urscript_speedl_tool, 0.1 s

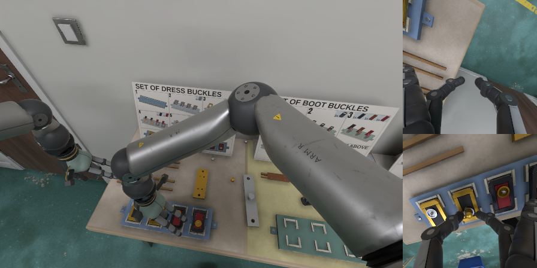R -155 669 222, 0 100 0, 92 0 -39, 21, tips 0 -21 145, 23 101 131, 0 19 146, -23 102 129. L -405 631 343, 0 100 1, -98 0 -19, 18, tips 0 19 145, 23 -101 131, 0 -17 147, -23 -100 131. Base. Head -3 49. Camera 715, 0 75 66, 100 0 0

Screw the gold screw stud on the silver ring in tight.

speedl(in_tool([0.004, 0.007, -0.001, 0.01, 0.06, -2.05]), a=5) # right
rq_move(211) # right
set_thumb([0.000, 0.000, 0.000]) # right
set_index([0.000, 0.000, 0.000]) # right
set_middle([0.000, 0.000, 0.000]) # right
set_ring([0.000, 0.000, 0.000]) # right
speedl(in_tool([0.000, 0.000, 0.000, 0.00, 0.00, 0.00]), a=5) # left
rq_move(217) # left
set_thumb([0.000, 0.000, 0.000]) # left
set_index([0.000, 0.000, 0.000]) # left
set_middle([0.000, 0.000, 0.000]) # left
set_ring([0.000, 0.000, 0.000]) # left
set_base([0.000, 0.000, 0.00])
set_head([0.00, 0.00])
